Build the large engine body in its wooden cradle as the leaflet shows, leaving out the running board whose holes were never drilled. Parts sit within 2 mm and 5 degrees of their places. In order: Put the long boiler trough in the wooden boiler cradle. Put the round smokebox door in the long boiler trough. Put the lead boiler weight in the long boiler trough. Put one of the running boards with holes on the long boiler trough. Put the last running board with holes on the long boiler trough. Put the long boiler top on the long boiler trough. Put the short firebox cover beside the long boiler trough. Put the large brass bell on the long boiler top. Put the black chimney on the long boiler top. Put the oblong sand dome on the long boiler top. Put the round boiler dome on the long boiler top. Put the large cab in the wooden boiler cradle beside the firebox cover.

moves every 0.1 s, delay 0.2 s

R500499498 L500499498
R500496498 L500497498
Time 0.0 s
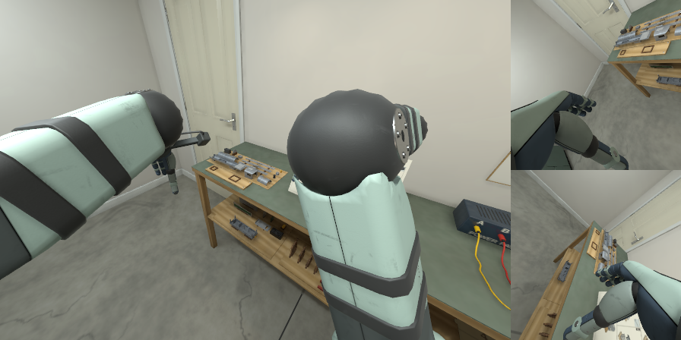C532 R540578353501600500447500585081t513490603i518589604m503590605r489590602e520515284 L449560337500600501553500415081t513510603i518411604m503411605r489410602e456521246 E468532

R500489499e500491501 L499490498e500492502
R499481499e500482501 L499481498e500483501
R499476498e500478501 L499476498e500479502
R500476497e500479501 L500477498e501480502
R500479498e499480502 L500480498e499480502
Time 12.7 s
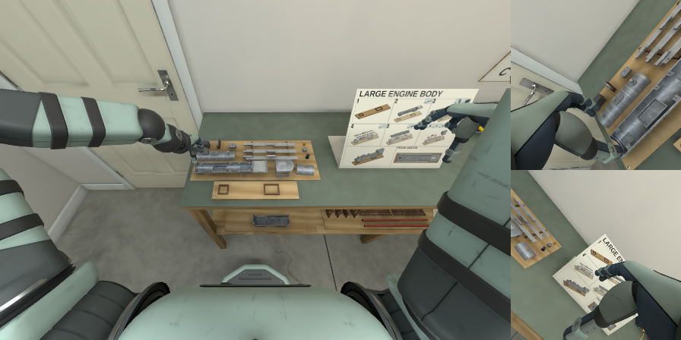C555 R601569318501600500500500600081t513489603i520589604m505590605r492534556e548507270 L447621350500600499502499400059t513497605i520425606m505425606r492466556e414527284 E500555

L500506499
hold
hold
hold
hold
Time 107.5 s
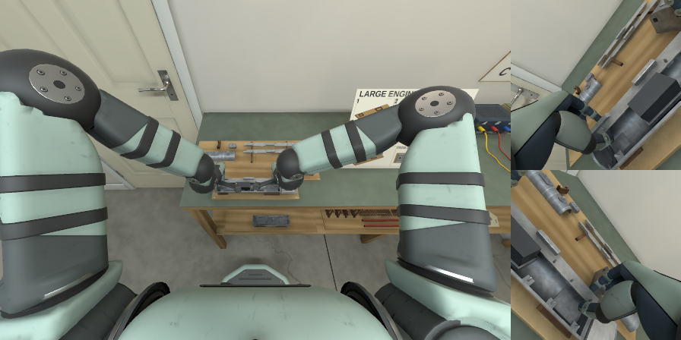C555 R520635334501600501499499600013t513522605i513557606m505538554r492535548e567543303 L471636335499600506501506400013t512480605i512444606m506463554r491465548e441529295 E500555

Rm500499504r500499505 Lt500499500m499500505r500501504
Rm500499503 Lm499500505r501501504
Rm500500502 Lm500500502
Rm500500502r500500501 Lm500500502
hold
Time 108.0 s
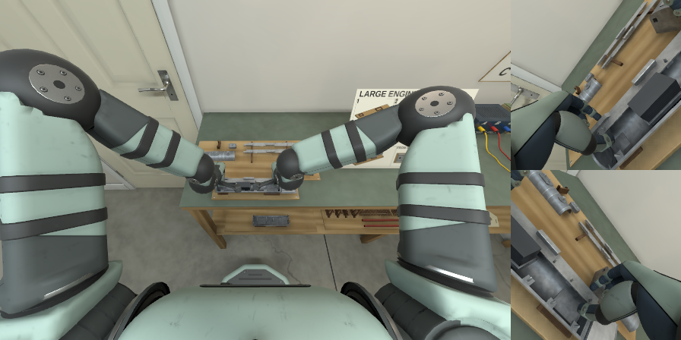C555 R520635334501600501499499600014t513520605i513558606m505536560r492534554e567543303 L471636335499600506501506400015t513480605i513441606m505464560r491466553e441529295 E500555

hold
R500485499 L500484499
R501472501t500499500i499501500 L501469501
R506470512 L505466508
R511478525 L510472519
R516488538 L516484535499500500500
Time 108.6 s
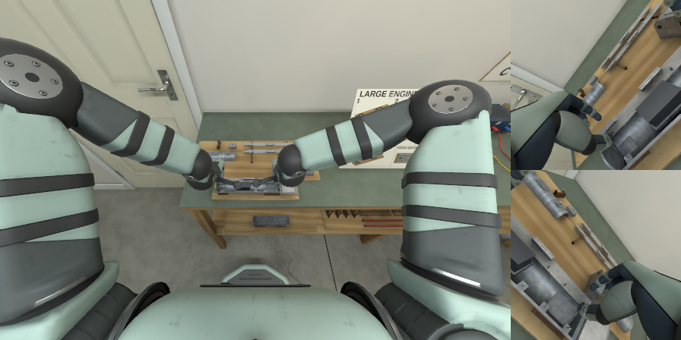C555 R520629334501600501499499600014t513520605i513559606m505536562r492534555e568538300 L471630335500600506501506400015t513480605i513441606m505464562r492466555e440524291 E500555

R519497545500499499500e517512501 L520495546
R521500548 L522500550499500500500
R521500547501500500500 L522500549
R520498545 L521499547500500500500
R520498544501500499500 L520498547500499500500
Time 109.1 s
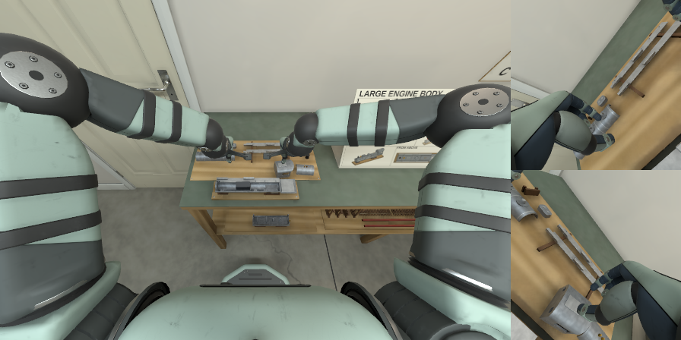C555 R529624354502600500499500600016t513520605i512559606m505536562r492534555e577540299 L479622354500600504501504400015t513480605i513441606m505464562r492466555e444525293 E500555

R519499545501500499500 L521499549499499499500
R519501544 L520501548
R515509536 L516510537
R511517526 L510520523
R505523513 L504527510501500500500
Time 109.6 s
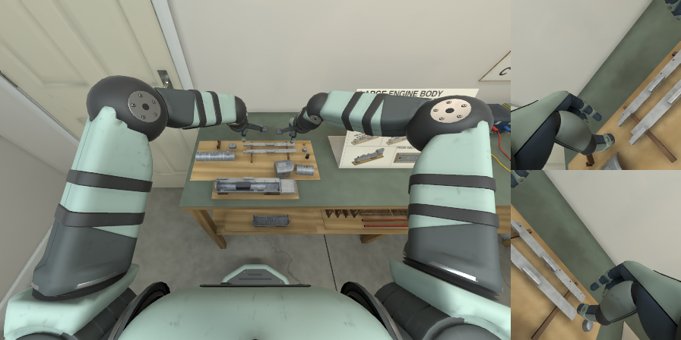C555 R539624379502600501499499600016t513520605i512559606m505536562r492534555e575546302 L490623380500600502502502400015t513480605i513441606m505464562r492466555e458540302 E500555

R501525503 L500528502
R499522498 L498524498
R499516498 L498517498
R500508498 L499509499
hold
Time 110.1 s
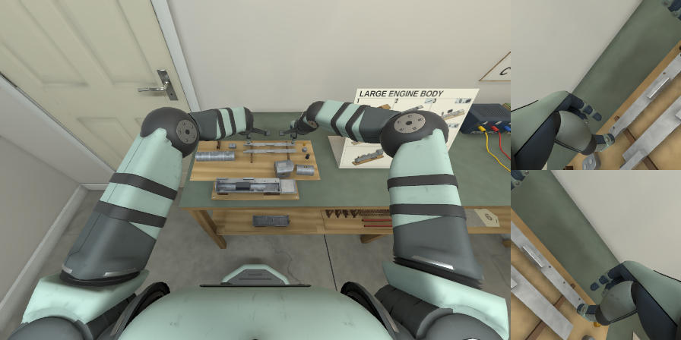C555 R542635386502600501499499600016t513520605i512559606m505536562r492534555e571556306 L493636387500600502501502400015t513480605i513441606m505464562r492466555e464554305 E500555

L499499498
hold
hold
R499499499
hold
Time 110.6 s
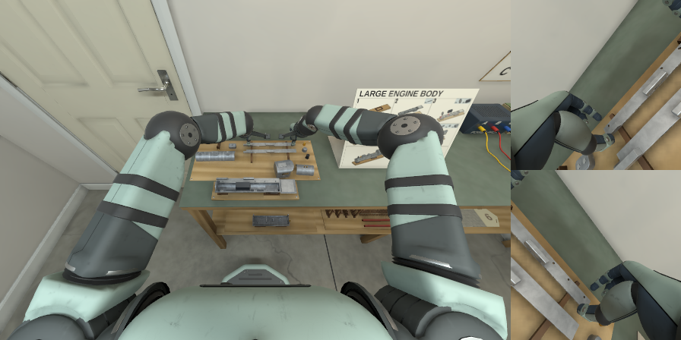C555 R542638386502600501499499600016t513520605i512559606m505536562r492534555e571557306 L493638387500600502501502400015t513480605i513441606m505464562r492466555e464556306 E500555

hold
L498499499
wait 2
L499499498
hold
R500502499 L499502498
R500507498 L499507498
R500510498e500513503 L499510498
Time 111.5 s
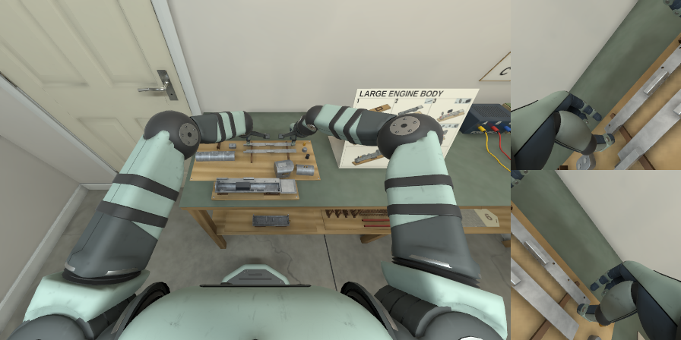C555 R542638386502600501499499600016t513520605i512559606m505536562r492534555e571557306 L493638387500600502502502400015t513480605i513441606m505464562r492466555e464555306 E500555

R500510499e500512502 L499510498
R500507499 L499507498
R499503499
hold
hold
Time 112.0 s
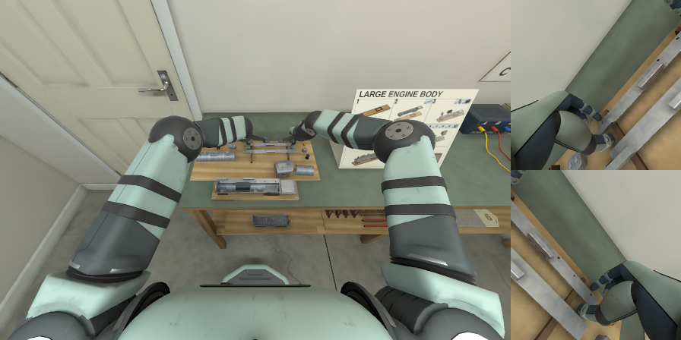C555 R542643386502600501499499600016t513520605i512559606m505536562r492534555e571561307 L493643386500600502502502400015t513480605i513441606m505464562r492466555e464559306 E500555

hold
R499498498500500501500 L500499499
L500499499500501500500
R500498498501500501500
hold
hold
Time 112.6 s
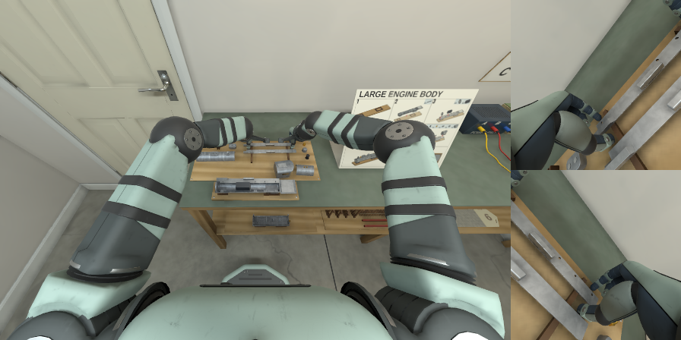C555 R542643386501600501499499600016t513520605i512559606m505536562r492534555e572561307 L493643386500600502501502400015t513480605i513441606m505464562r492466555e464559306 E500555

hold
Rt500504500i500495500 Lt500495500i500505500
Rt500506500i500493500 Lt500494500i500506500
Lt500494500i500506500
Rt500505500i501493500 Lt500494500i501507500
Rt500501500 Lt500498499i500503499
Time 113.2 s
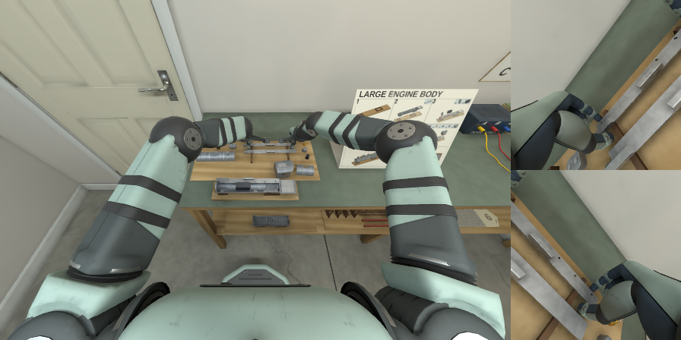C555 R543643386500600502499498600011t513522605i512556606m505536562r492534555e572561306 L493643386500600502501502400010t513477605i513444606m505464562r492466555e464559306 E500555

Rt500505499i501493498 Lt500494498i501507498m500500499r500500499
Rt501508498i501491497m500500498r500500498 Lt501492497i501508497m500500497r500500497
Rt501509497i501493497m500500497 Lt501491498i502509498
Rt501511497i501491497r500500497 Li501508498m500500497
Rm500500497 Lm500500497r500500498
